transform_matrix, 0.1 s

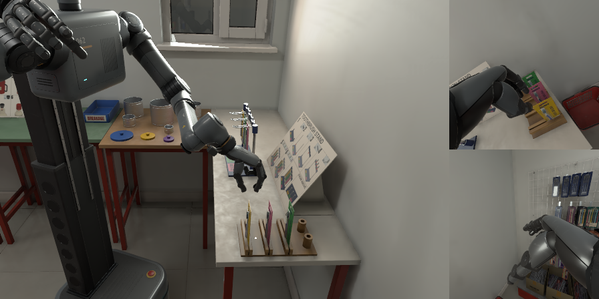R 394 -376 671, 75 11 -65, 45 -80 39, 96, tips 17 -13 122, 29 106 123, 6 107 125, -18 107 121. L 656 -44 229, 16 -10 -98, -92 -38 -11, 21, tips 17 -28 124, 25 -66 125, 6 -66 125, -13 -40 66. Base. Camera 828 -818 772, -28 84 -47, 94 33 3
right matrix: 0.486 0.451 0.749 0.394 0.584 -0.805 0.106 -0.376 0.650 0.386 -0.654 0.671; gripper: 0.096; thumb: 0.017 -0.013 0.122; index: 0.029 0.106 0.123; middle: 0.006 0.107 0.125; ring: -0.018 0.107 0.121
left matrix: 0.358 -0.920 0.159 0.656 -0.921 -0.376 -0.102 -0.044 0.154 -0.110 -0.982 0.229; gripper: 0.021; thumb: 0.017 -0.028 0.124; index: 0.025 -0.066 0.125; middle: 0.006 -0.066 0.125; ring: -0.013 -0.040 0.066
base: 0.000 0.000 0.000

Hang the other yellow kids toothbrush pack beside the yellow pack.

right matrix: 0.485 0.451 0.749 0.393 0.585 -0.804 0.106 -0.375 0.651 0.386 -0.654 0.671
left matrix: 0.359 -0.920 0.154 0.660 -0.919 -0.377 -0.113 -0.050 0.162 -0.101 -0.982 0.219; index: 0.025 -0.065 0.125
